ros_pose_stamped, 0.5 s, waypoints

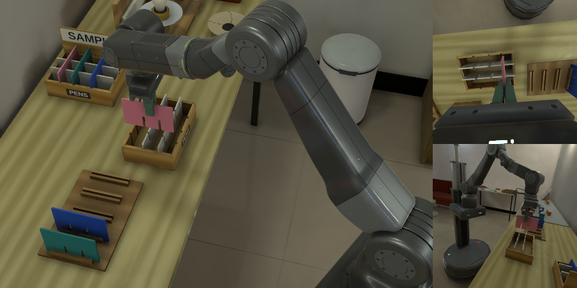R 702 16 168, -1 0 -100, -45 89 0, 3. Base. Camera -44 632 1119, 44 -50 -75, -75 -66 1
pose: {position: {x: 0.7025, y: 0.0156, z: 0.1680}, orientation: {x: 0.230, y: -0.973, z: 0.000, w: 0.003}}
gripper: {position: 0.0031}
base: {forward: 0.0000, left: 0.0000, turn_left: 0.000}

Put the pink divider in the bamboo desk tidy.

pose: {position: {x: 0.7043, y: 0.0065, z: 0.1502}, orientation: {x: 0.230, y: -0.973, z: 0.002, w: 0.003}}
gripper: {position: 0.0001}
base: {forward: -0.0002, left: -0.0001, turn_left: 0.000}
